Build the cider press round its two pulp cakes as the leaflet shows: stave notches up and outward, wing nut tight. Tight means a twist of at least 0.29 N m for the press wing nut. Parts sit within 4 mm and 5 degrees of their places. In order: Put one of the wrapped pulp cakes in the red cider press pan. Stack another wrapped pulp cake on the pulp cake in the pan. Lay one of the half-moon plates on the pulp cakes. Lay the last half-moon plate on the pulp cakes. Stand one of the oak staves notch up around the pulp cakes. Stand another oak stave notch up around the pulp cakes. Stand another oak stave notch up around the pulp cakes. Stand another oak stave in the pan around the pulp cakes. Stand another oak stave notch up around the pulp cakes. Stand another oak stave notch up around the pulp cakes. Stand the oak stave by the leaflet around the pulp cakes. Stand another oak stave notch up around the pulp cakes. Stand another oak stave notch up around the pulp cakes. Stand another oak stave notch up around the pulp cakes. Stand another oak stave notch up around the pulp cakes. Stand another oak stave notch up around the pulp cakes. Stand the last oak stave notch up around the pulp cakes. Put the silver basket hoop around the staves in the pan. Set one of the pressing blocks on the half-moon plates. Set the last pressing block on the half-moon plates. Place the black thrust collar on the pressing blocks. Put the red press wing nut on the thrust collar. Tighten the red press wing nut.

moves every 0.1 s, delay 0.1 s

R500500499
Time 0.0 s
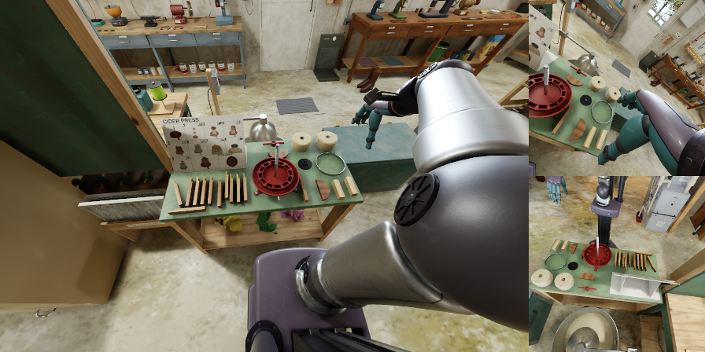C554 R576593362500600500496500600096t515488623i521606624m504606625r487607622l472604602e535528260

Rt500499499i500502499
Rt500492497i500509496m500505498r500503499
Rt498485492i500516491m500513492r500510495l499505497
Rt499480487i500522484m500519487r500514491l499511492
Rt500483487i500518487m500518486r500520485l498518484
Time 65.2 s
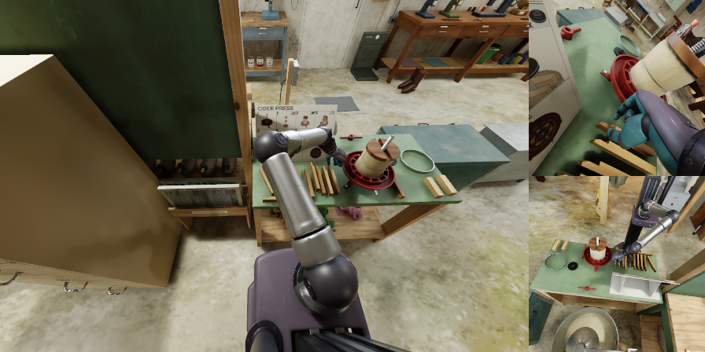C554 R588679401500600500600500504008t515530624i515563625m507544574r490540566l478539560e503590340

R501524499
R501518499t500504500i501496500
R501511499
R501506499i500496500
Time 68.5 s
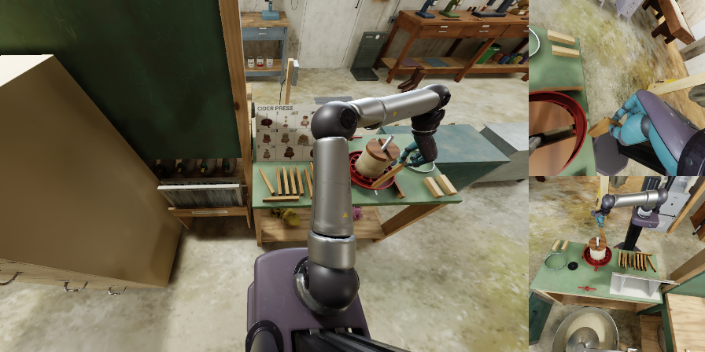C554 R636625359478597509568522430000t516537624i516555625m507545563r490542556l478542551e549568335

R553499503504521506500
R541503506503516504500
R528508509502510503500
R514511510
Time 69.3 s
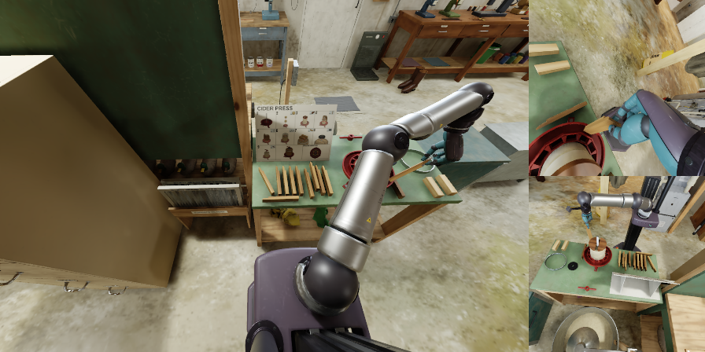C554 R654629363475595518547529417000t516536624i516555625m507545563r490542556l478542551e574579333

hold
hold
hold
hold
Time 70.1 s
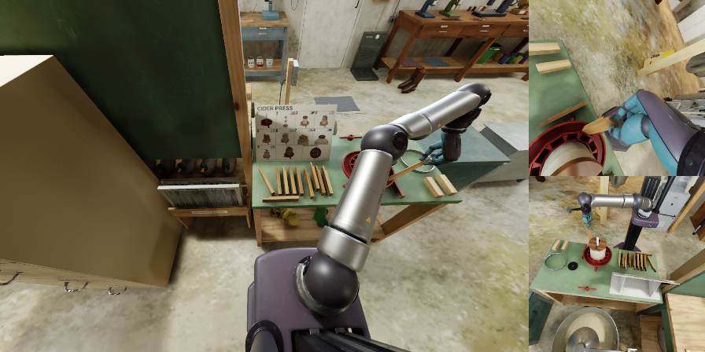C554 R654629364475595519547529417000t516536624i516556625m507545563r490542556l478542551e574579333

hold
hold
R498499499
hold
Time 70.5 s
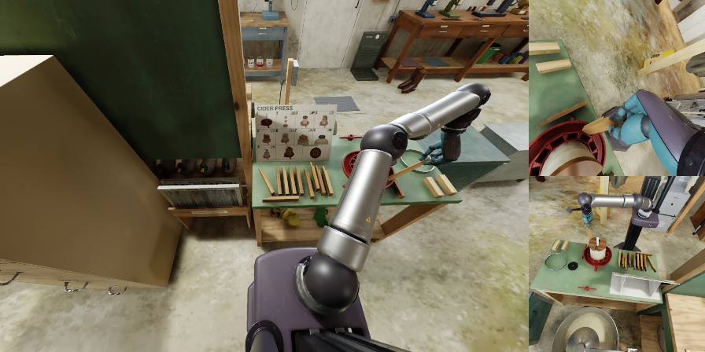C554 R654629364475595519547529417000t516536624i516556625m507545563r490542556l478542551e573579333

hold
hold
R494502502502498504500t501508498r500501500
R490505505503496508500
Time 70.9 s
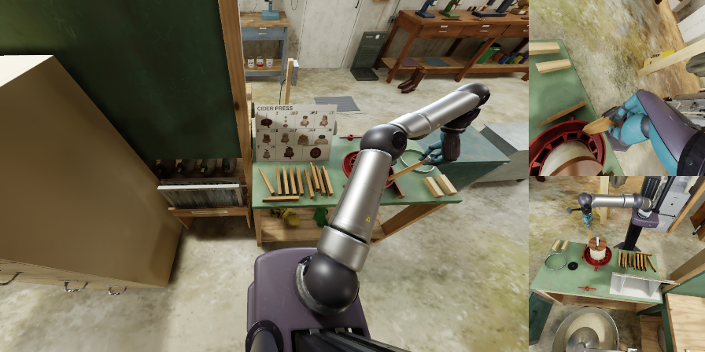C554 R653629364474595519547529417000t515536624i516555625m507545563r490542556l478542551e573579333

R489507506503496508500
R491507505
R494506503
R498505501
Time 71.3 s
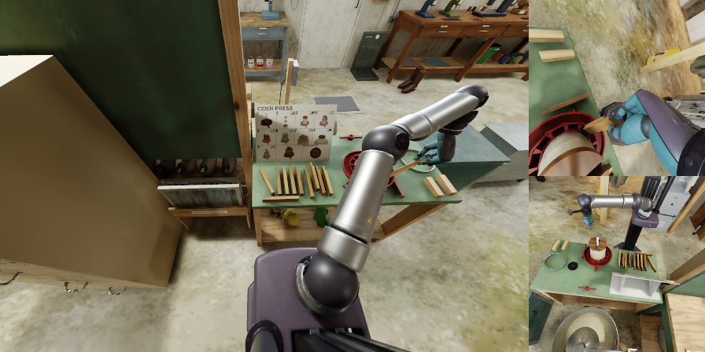C554 R650632366467592520548534419000t516536624i516556625m507545563r490543556l478542551e574579333

R505503498
R511501496499500499500
R504498500496501495500e499509505
R491496505493502489500
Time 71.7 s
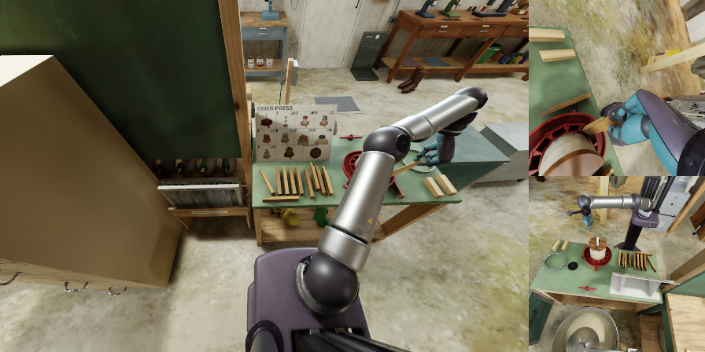C554 R652633366468593519548534419000t516536624i516556625m507545563r490543556l478542551e576581332

R478496511491502485500
R471497513491502483500
R471499513491501484500
R472501513492501485500
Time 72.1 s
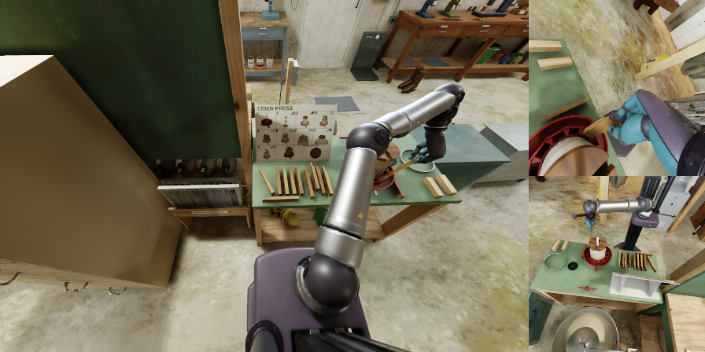C554 R647632369482598511550519416000t516536624i516556625m507545563r490543556l478542551e566582337

R480501510
R488500506497500494500
hold
hold
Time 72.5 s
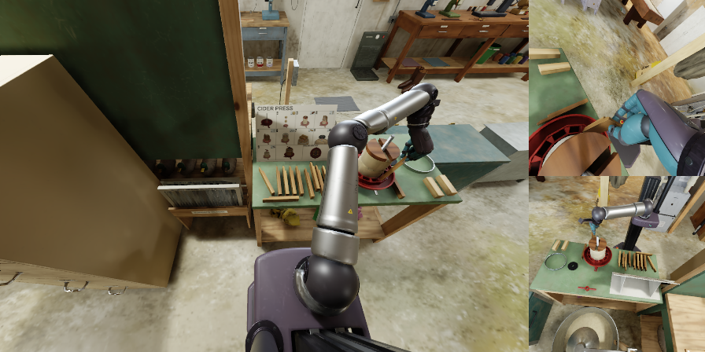C554 R641633372493600506552508415000t516536624i516556625m507545563r490543556l478542551e554583342

R499500499
hold
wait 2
R493503503498500497500
R488506507496501495500t501506498i501494498
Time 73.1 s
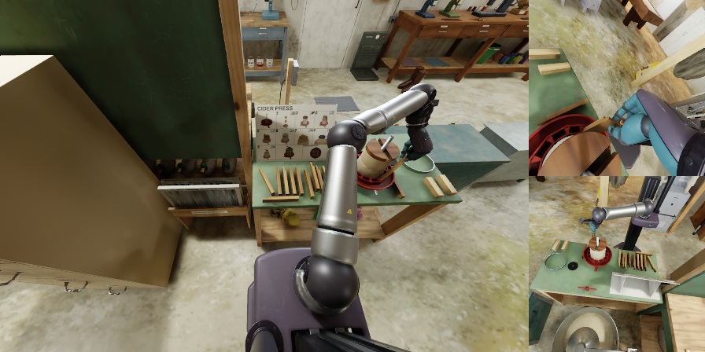C554 R641633372494600505552508415000t516536624i516556625m507545563r490543556l478542551e554583342

R488507508t500502499i500498499
R492505505t500499500i500501500
R497502501499500499500t500497500i500503500
Rt500497500i499504500
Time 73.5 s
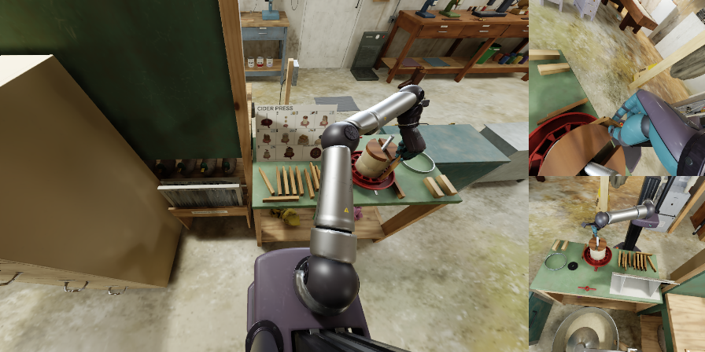C554 R638635374498600502551503414001t515535624i516557625m507545563r490543556l478542551e551585343

Rt500497500
Rt500499500i499503500m500499503r500499502l500499501
Ri500502500m500498504r500497503l501497503
Rm499499508r500498506l501498505
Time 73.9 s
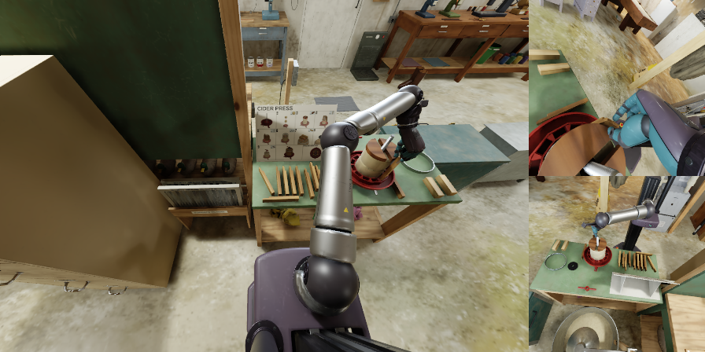C554 R638635374498600502552502414005t515532624i515561625m507544565r490541558l478540553e551585344

R500495498r500499504l500499503
R500488498l500500502
R499477499500497500500m500500502r500500502l500500502
R498468499500492500500m500500502r500500502
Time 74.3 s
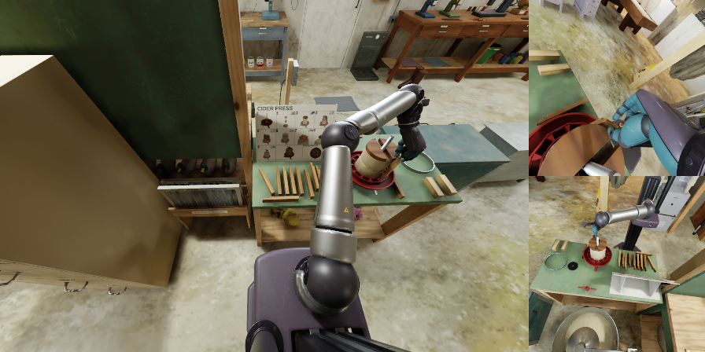C554 R638633374498600502552502415005t515532624i516562625m506544571r490540562l478539556e551584343

R491466501500483500500m500500502r500500502
R482472504500474500500m500500502r500500502l501500502e461477494
R472482506500467499500t500498500i500501500r500500502e446473492
R466490508500463499500r500500502e441472487
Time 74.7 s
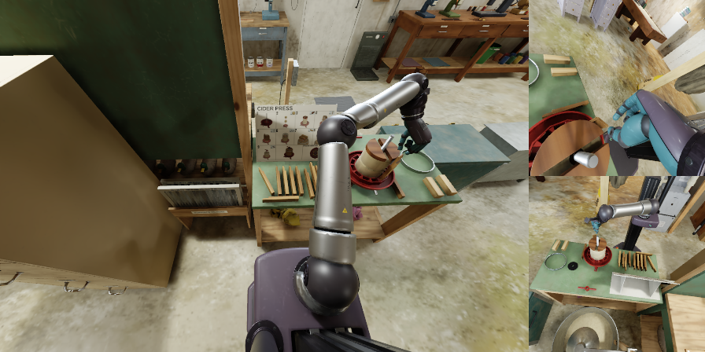C554 R634624375497600501570503429006t515532624i516562625m506543574r490540565l479539559e542577341

R464495508500462499500l500500501e442470482
R464497507500461499500
R464499507500461499500
R464499508500461500500
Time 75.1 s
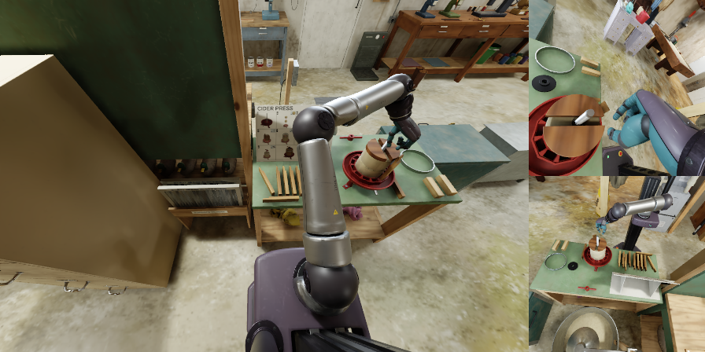C554 R625622378498600500591502459008t515530624i516563625m506543574r490540566l479539560e528569337

R463500508500462500500
R464500508500462500500
R464500508500462499500
R464500508500461499500
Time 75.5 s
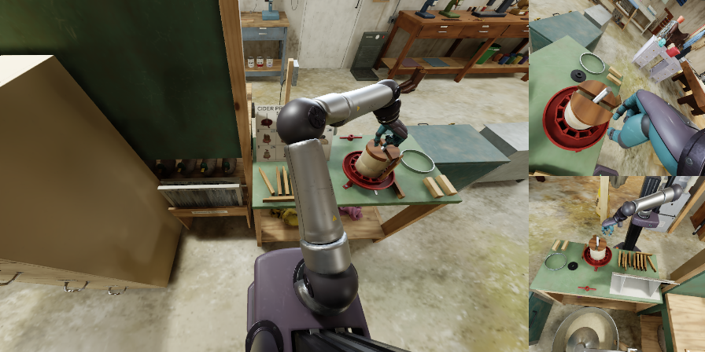C554 R613622381498600499600502501008t515530624i516563625m506543574r490540566l479539560e517558326

R464499508500461499500
R464499508501461500500
R464500509501461500500
R465500509501461500500
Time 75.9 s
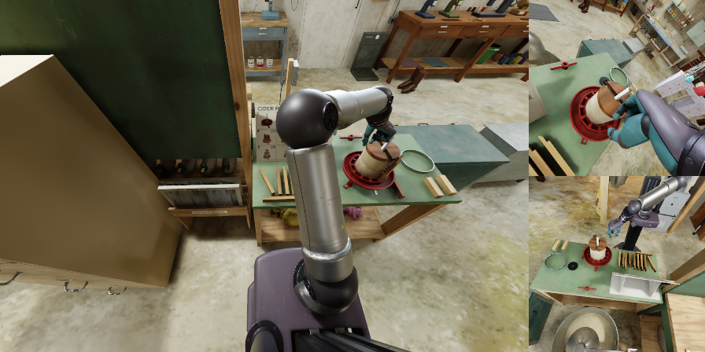C554 R602623383499600499591501542008t515530624i516563625m506543574r490540566l479539560e516547313

R465502508500461500500
R466505508500461500500
R467510507501461500500
R468514507501462500500
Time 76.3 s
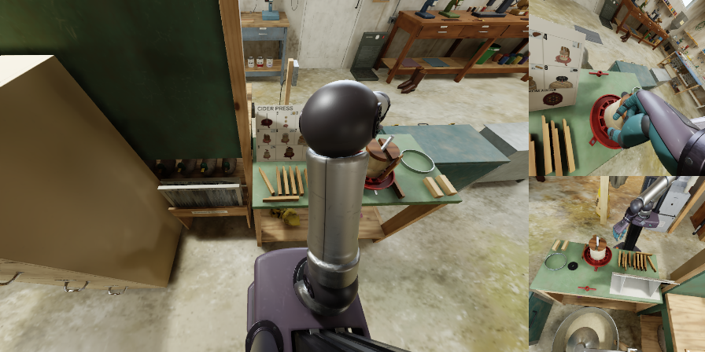C554 R590624387500600498565502576008t515530624i516563625m506543574r490540566l479539560e524538301

R470518506501462501500
R472521506501461501500e536498495
R475525505501461501500
R478527505501461501500
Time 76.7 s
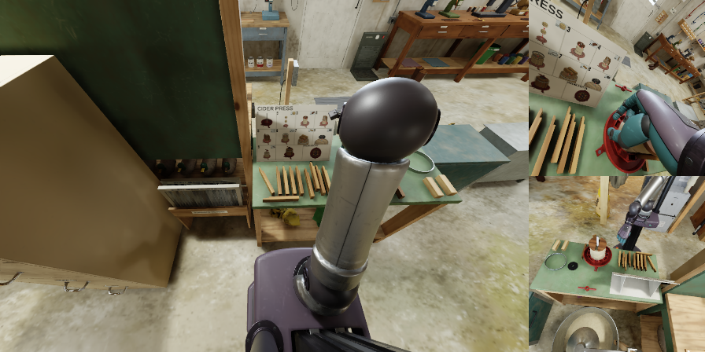C554 R580631389501600498522502598008t515530624i516563625m506543574r490540566l479539560e538535296

R480529504501461501500
R482530504501461501500
R482531504501461501500
R482532504501461501500
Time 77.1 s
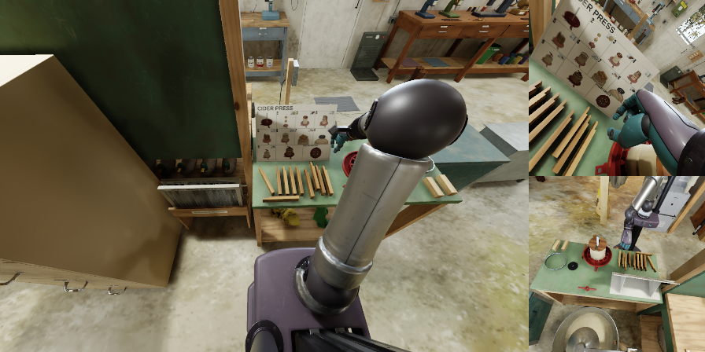C554 R573640391501600499480502598008t515530624i516563625m506543574r490540566l479539560e549538301

R482532504501461501500
R483532503501461501500
R483532503501461501500
R483532503501461501500
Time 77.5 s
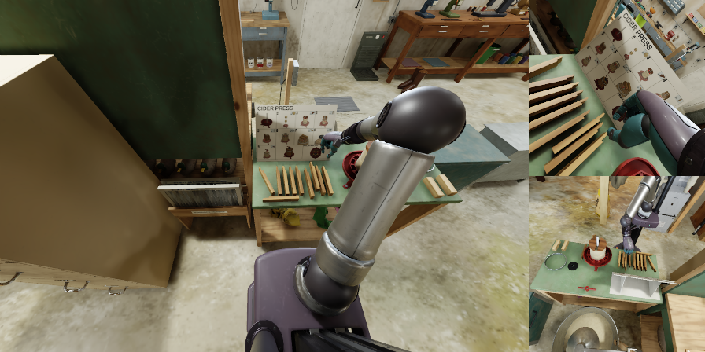C554 R568649392501600500445501584008t515530624i516563625m506543574r490540566l479539560e556542306

R483532503500461501500
R482532504500461501500
R482531504500462501500e512534534
R483532503500462501500
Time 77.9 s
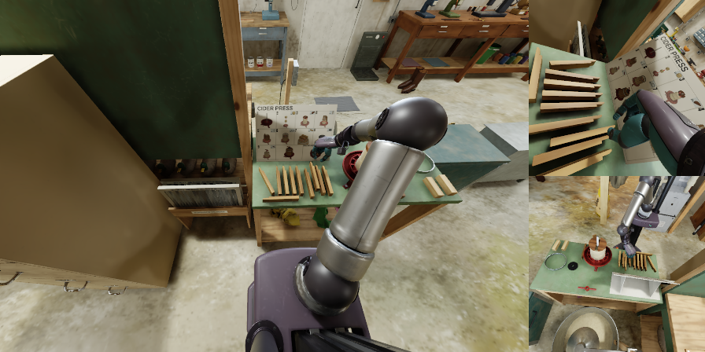C554 R563660393500600500415500553008t515530624i516563625m506543574r490540566l479539560e564552316

R482531503500462500500
R482532503500461500500
R483530503500466500500
R485527503500474500500
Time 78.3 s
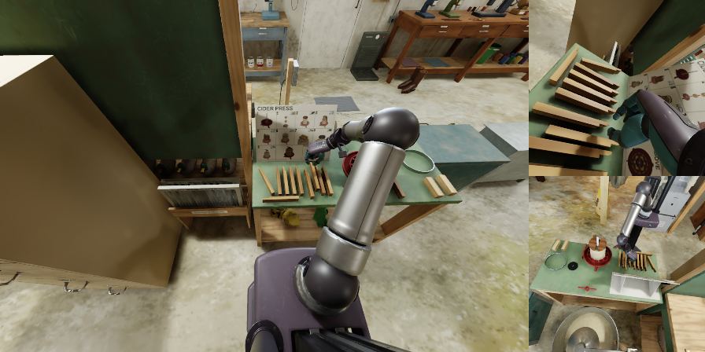C554 R557671395500600500400500509008t515530624i516563625m506543574r490540566l479539560e566566328

R488520502500484501500
R493512501
hold
R499501499
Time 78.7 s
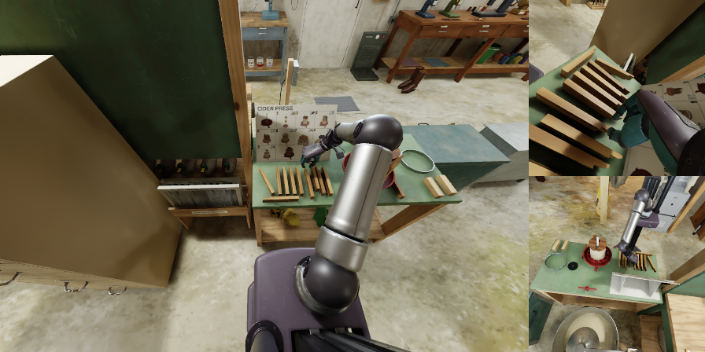C554 R554677396500600500400500495008t515530624i516563625m506543574r490540566l479539560e566572332

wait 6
R501499499
hold
hold
R501506500
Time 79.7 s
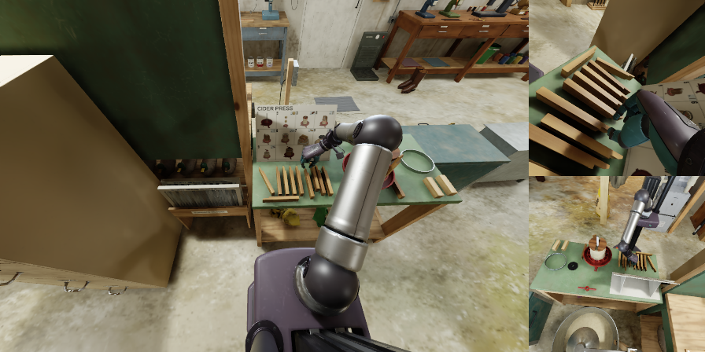C554 R554677396499600500400499495008t515530624i516563625m506543574r490540566l479539560e566572332

R500514501500500499500
R500523501
R500526501
R500523500
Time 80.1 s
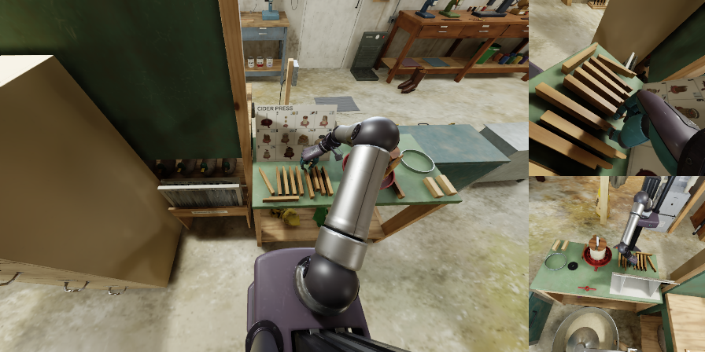C554 R554682396500600500400500495008t515530624i516563625m506543574r490540566l479539560e567576334

R500518499t500505500i500496500
R500511499
Ri500495500
R500502500t499504500i500495500
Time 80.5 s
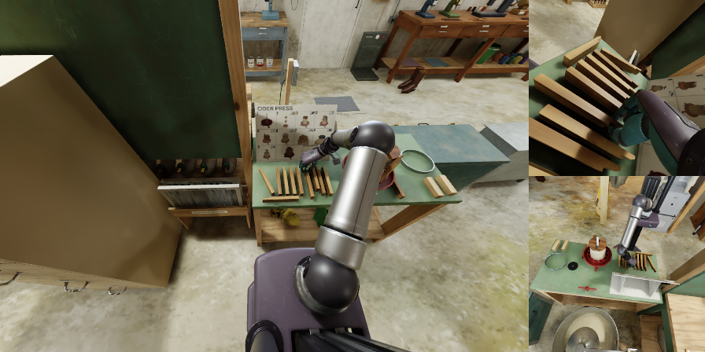C554 R554687396500600500400500495001t515535624i516559625m506543574r490540566l479539560e567579336

Rt500504500i501495500
R500500499t500504500i500499500
Rt501503499i501496499
Rt501507497i501492497m500500498r500500498l500500498
R500500499t501510496i502488495m500500497r500500497l501500497
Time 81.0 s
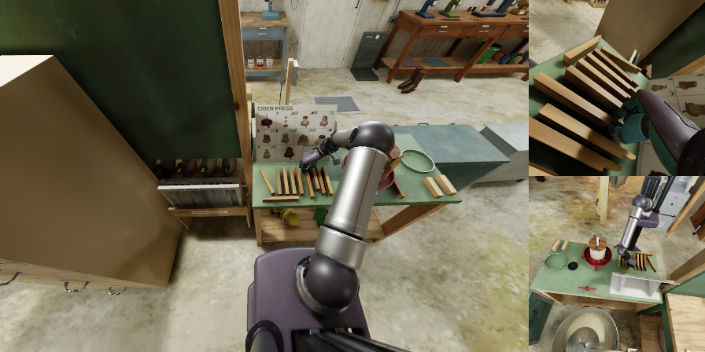C554 R554687396500600500400500495000t515536625i516557626m506543574r490540566l479539560e567579336

Rm500500497
R500499499t501511496i502489496m500500497r500500497l501501497
R500494499t501510497i502491497m500500497r500500497
R500488499m500500497l501500498
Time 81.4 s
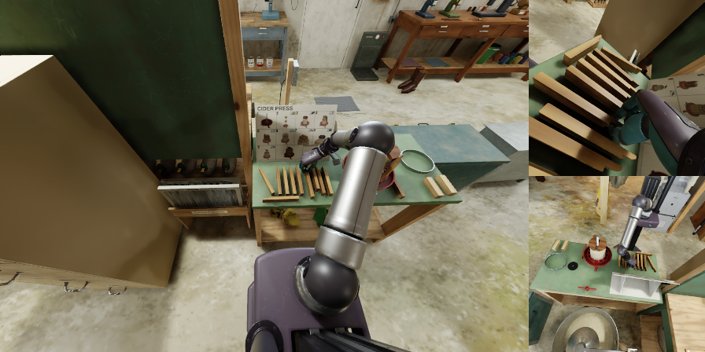C554 R554688396500600500400500495000t515537624i516556625m506544570r490540562l479539556e567579336

R500479498t501509497i501491497m500500497r500500497l500500498e494487495
R500471496m500500497l500500498
R500461491m500500497r500501497l500500498
R500453486m500500497l500501498
